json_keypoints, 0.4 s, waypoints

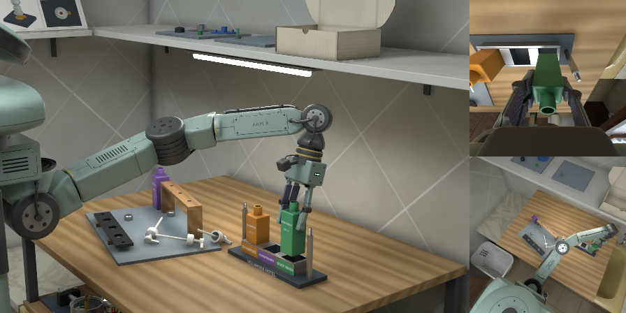R 763 -281 145, -27 0 -96, 0 -100 0, 43. Base. Camera -289 -1495 704, 57 79 -24, 81 -59 0
{"arm": {"points": [795.4, -281.1, 260.2, 763.0, -249.4, 144.7, 763.1, -312.4, 144.6]}, "base": [0.0, 0.0, 0.000]}

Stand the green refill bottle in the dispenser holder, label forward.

{"arm": {"points": [799.5, -280.2, 253.6, 767.9, -254.8, 137.7, 768.7, -306.7, 137.8]}}
